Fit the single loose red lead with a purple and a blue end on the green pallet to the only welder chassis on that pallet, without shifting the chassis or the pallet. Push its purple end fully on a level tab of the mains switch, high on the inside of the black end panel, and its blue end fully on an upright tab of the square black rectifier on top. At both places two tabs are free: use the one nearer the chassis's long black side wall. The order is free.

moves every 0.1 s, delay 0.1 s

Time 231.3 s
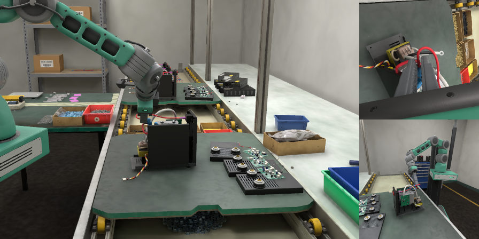C515 R472589578489574567494433574010e412493505

R501504500
hold
hold
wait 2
R500501500
R500502500
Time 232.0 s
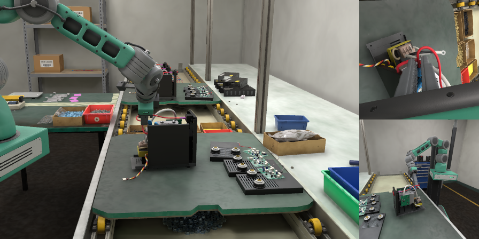C515 R472591579490574567492433573010e412493505

R499502500
R499502500
R499501500
R499501500
R499501500500500501500
hold
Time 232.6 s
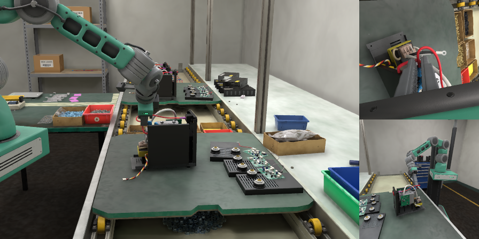C515 R472591578490574567492433573010e412494505

hold
R500501500
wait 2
R500502500
R500503500
R500504501500500500500
R500505501
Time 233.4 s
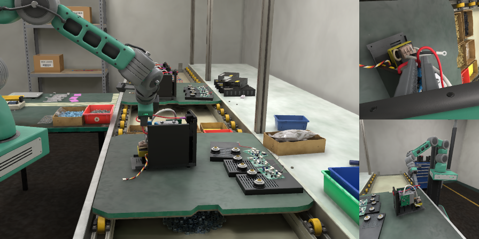C515 R472592578489573567493432573010e413494505

hold
R500504500
hold
hold
R500505500
hold
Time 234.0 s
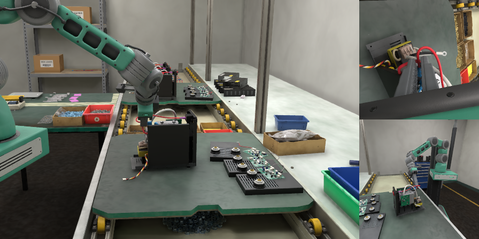C515 R472592579489573568492432573010e413494505

hold
hold
R501502500499500500510
R500500500500500500505
hold
hold
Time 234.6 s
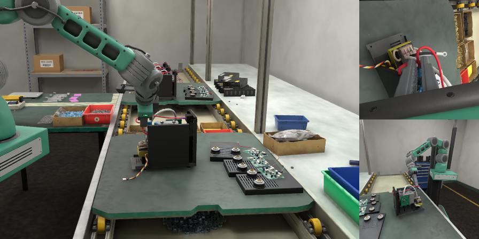C515 R472592579489573568492432572010e413494505

R501499500
hold
hold
hold
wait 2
R500496497498500500500
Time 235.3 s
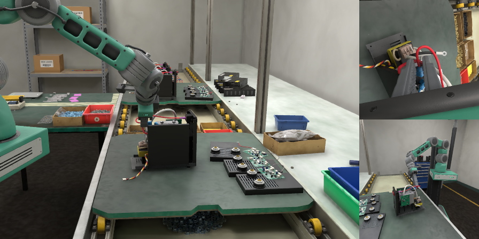C515 R472592579489573568492432573015e413494505

R501492493496500499500
R501490493490499498500
R501492496485499497485
R502493500481499497500
R503495500480499497500
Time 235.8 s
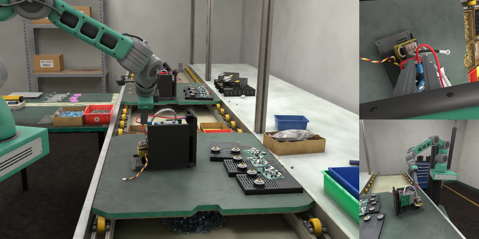C515 R472589577491582557490443581015e409491506

R504497501479498496500
R506500501478498496500
R506501502478499496500
R507501502479499496500
R507500502480499495500
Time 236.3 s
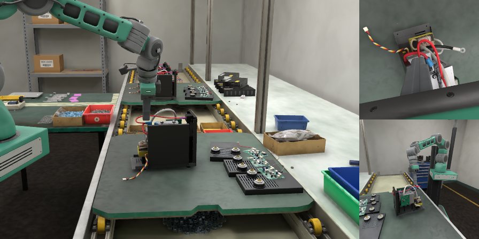C515 R474588577495597526485474595000e406488513

R506502502481498496500
R504504503484499497500
R503505503489499498500
R501504502494500498500
hold
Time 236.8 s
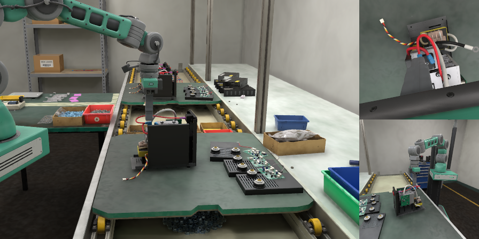C515 R477589578499600501483499599000e407491523

hold
hold
R500502500
R500504501
R500505501
R500505501
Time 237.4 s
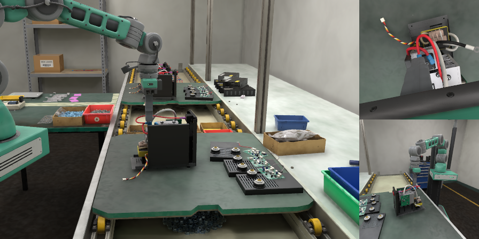C515 R477590578500600500483500599000e407492524

R500505500
R500506500
R500508500
R500510500
R500512499
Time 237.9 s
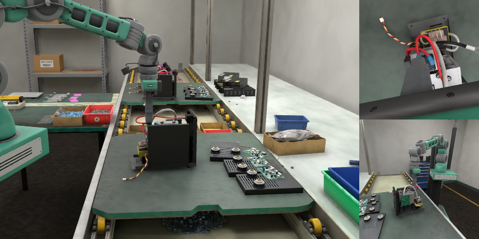C515 R477591578500600500483500599000e407492525

R500513499
hold
hold
R500502500
R501494499499500501540
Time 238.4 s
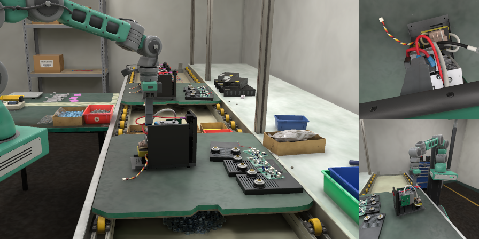C515 R477592578500600500483500599000e408493525

R501482497
R501469493500500500500
R502462488
R503463483
R503469484
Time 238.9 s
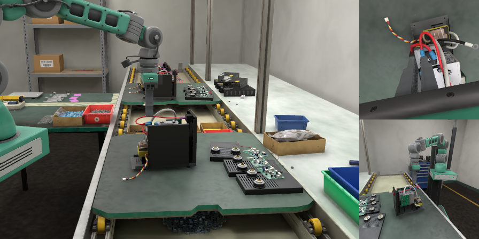C515 R477583576500600500483500599013e406489522

R502477487
R501487493
hold
R500499500
hold
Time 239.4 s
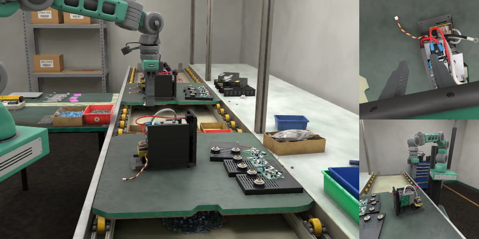C515 R478573571500600500483500599040e404485519

R500500500
hold
hold
hold
hold
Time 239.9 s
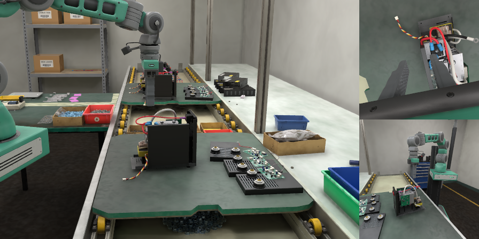C515 R478573571500600500483500599040e404485519

hold
hold
hold
hold
hold
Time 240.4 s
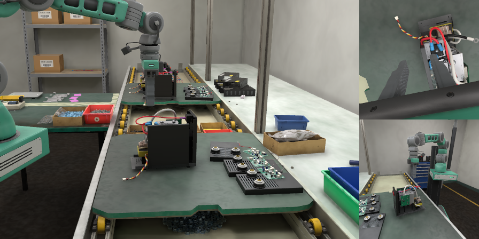C515 R478573571500600500483500599040e404485519

done
